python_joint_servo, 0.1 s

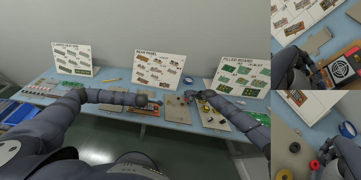R joints 46 49 -59 81 50 -46 22, 625 -310 814, 0 0 -100, 98 18 0, 17, tips 17 25 106, 17 69 107, 6 44 74, -10 40 66, -21 39 59. L joints 61 24 -90 108 24 -85 88, 495 22 847, 0 0 -100, -100 -1 0, 0, tips 18 -37 107, 18 -57 108, 6 -43 74, -10 -41 66, -22 -39 59. Torso joints 718. Base. Camera 127 14 1426, 64 13 -76, 19 -98 0
right.servo_j([0.805, 0.851, -1.035, 1.410, 0.880, -0.804, 0.383])
right.gripper.move(0.017)
right.move_thumb(0.017, 0.025, 0.106)
right.move_index(0.017, 0.069, 0.107)
right.move_middle(0.006, 0.044, 0.074)
right.move_ring(-0.010, 0.040, 0.066)
right.move_little(-0.021, 0.039, 0.059)
left.servo_j([1.064, 0.423, -1.568, 1.877, 0.421, -1.475, 1.531])
left.gripper.move(0.000)
left.move_thumb(0.018, -0.037, 0.107)
left.move_index(0.018, -0.057, 0.108)
left.move_middle(0.006, -0.043, 0.074)
left.move_ring(-0.010, -0.041, 0.066)
left.move_little(-0.022, -0.039, 0.059)
torso.move(0.718)
base.move(0.000, 0.000, 0.000)

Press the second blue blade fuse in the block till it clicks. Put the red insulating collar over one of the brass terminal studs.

right.servo_j([0.801, 0.842, -1.037, 1.391, 0.881, -0.792, 0.374])
right.gripper.move(0.013)
right.move_thumb(0.017, 0.029, 0.106)
right.move_index(0.017, 0.065, 0.107)
right.move_ring(-0.010, 0.040, 0.065)
left.servo_j([1.047, 0.418, -1.576, 1.853, 0.402, -1.453, 1.532])
left.move_index(0.018, -0.056, 0.108)
left.move_little(-0.021, -0.039, 0.059)
